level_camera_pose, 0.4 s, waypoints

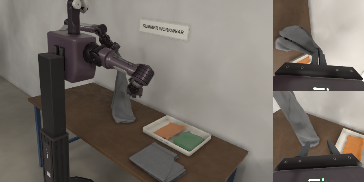R 44 664 1609, 10 65 75, 99 0 -13, 60. L -102 447 1863, 55 71 44, 56 -70 44, 3. Base. Camera 1757, 3 36 93, 100 -8 0
R511666652510565575599500487060 L475612716555571544556430544003 B500500500

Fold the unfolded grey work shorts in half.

R506664651498561580600501502060 L473596716558562552547422541005
